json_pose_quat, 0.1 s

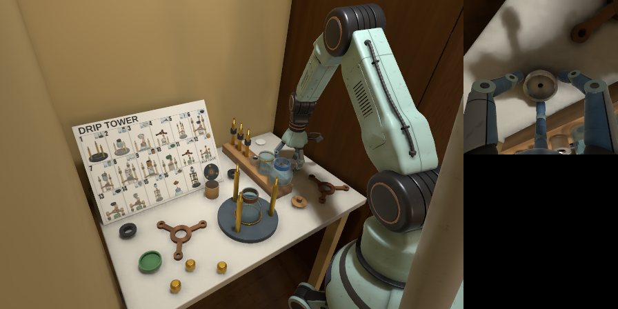R 343 -323 28, 0 0 -100, -1 100 0, 65, tips 0 -41 147, 35 20 147, -35 20 147. Base. Camera 15 539 659, 48 -67 -56, -80 -60 4
{"arm": {"position": [0.343, -0.323, 0.028], "rotation": [0.001, 0.005, -1.000, 0.000], "gripper": 0.065, "thumb": [0.000, -0.041, 0.147], "index": [0.035, 0.020, 0.147], "middle": [-0.035, 0.020, 0.147]}, "base": [0.000, 0.000, 0.000]}

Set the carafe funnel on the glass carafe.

{"arm": {"position": [0.343, -0.323, 0.025], "rotation": [0.000, 0.005, -1.000, 0.001], "gripper": 0.055, "thumb": [0.000, -0.035, 0.147], "index": [0.031, 0.019, 0.147], "middle": [-0.030, 0.017, 0.147]}}
